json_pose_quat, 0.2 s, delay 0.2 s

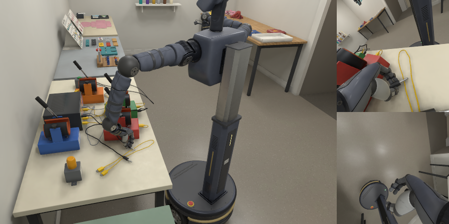R 442 -372 1132, -24 63 -74, -14 -77 -62, 28, tips 15 25 124, 24 68 126, 6 68 125, -10 40 66, -22 39 60. L 131 537 819, -3 -1 -100, -34 94 0, 11, tips 15 -34 124, 24 -61 125, 7 -59 125, -10 -43 56, -22 -42 51. Base. Camera -824 1115 1711, 63 -57 -52, -66 -75 4
{"right": {"position": [0.442, -0.372, 1.132], "rotation": [0.335, -0.932, 0.025, 0.137], "gripper": 0.028, "thumb": [0.015, 0.025, 0.124], "index": [0.024, 0.068, 0.126], "middle": [0.006, 0.068, 0.125], "ring": [-0.010, 0.040, 0.066], "little": [-0.022, 0.039, 0.060]}, "left": {"position": [0.131, 0.537, 0.819], "rotation": [0.016, 0.173, -0.985, 0.004], "gripper": 0.011, "thumb": [0.015, -0.034, 0.124], "index": [0.024, -0.061, 0.125], "middle": [0.007, -0.059, 0.125], "ring": [-0.010, -0.043, 0.056], "little": [-0.022, -0.042, 0.051]}, "base": [0.000, 0.000, 0.000]}

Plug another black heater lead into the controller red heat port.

{"right": {"position": [0.441, -0.372, 1.132], "thumb": [0.015, 0.025, 0.125], "ring": [-0.010, 0.040, 0.067], "little": [-0.021, 0.039, 0.060]}, "left": {"position": [0.130, 0.537, 0.814], "rotation": [0.053, 0.174, -0.983, 0.010], "gripper": 0.000, "thumb": [0.015, -0.044, 0.122], "index": [0.023, -0.057, 0.124], "middle": [0.006, -0.054, 0.123], "little": [-0.021, -0.041, 0.052]}}
